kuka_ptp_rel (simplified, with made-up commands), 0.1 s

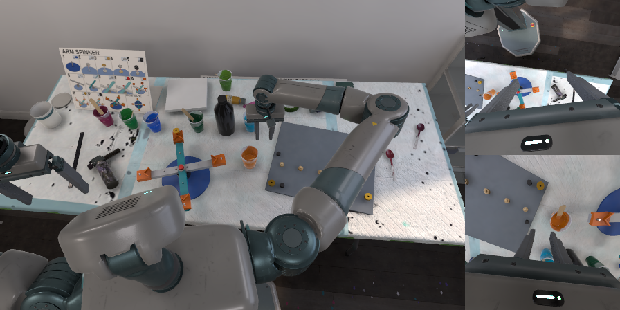R joints 90 55 -98 111 87 -82 67, 559 -310 171, 1 0 -100, 17 98 0, 40. L joints 140 60 -91 137 -42 100 -99, 303 276 485, 0 0 -100, 0 100 0, 128. Torso joints 726. Base. Camera -55 -139 1098, 51 -3 -86, -18 -98 -7

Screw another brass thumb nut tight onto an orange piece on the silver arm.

R: PTP_REL {A1 -0.21, A2 3.80, A3 0.16, A4 1.20, A5 -0.18, A6 -0.08, A7 -5.98}
